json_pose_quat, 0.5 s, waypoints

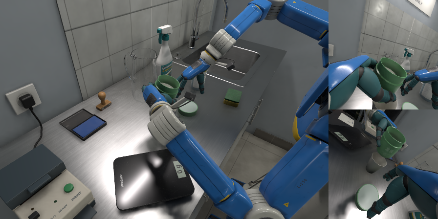R 516 157 1001, 0 1 -100, 60 80 1, 96, tips 15 -9 124, 21 101 126, 4 103 125. L 535 304 1065, 18 -85 -49, -97 -7 -24, 71, tips 14 -4 124, 20 -90 126, 4 -91 125. Camera 208 754 1461, 45 -62 -64, -79 -61 5
{"right": {"position": [0.516, 0.157, 1.001], "rotation": [0.000, -0.318, -0.948, -0.003], "gripper": 0.096, "thumb": [0.015, -0.009, 0.124], "index": [0.021, 0.101, 0.126], "middle": [0.004, 0.103, 0.125]}, "left": {"position": [0.535, 0.304, 1.065], "rotation": [0.262, 0.590, -0.629, 0.434], "gripper": 0.071, "thumb": [0.014, -0.004, 0.124], "index": [0.020, -0.090, 0.126], "middle": [0.004, -0.091, 0.125]}}

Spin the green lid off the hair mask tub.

{"right": {"position": [0.526, 0.166, 1.042], "rotation": [0.028, -0.459, -0.887, -0.033], "index": [0.021, 0.102, 0.125]}, "left": {"position": [0.612, 0.342, 1.029], "rotation": [0.141, 0.525, -0.730, 0.415], "gripper": 0.056, "thumb": [0.019, -0.060, 0.108], "index": [0.020, -0.052, 0.119], "middle": [0.005, -0.068, 0.121]}}
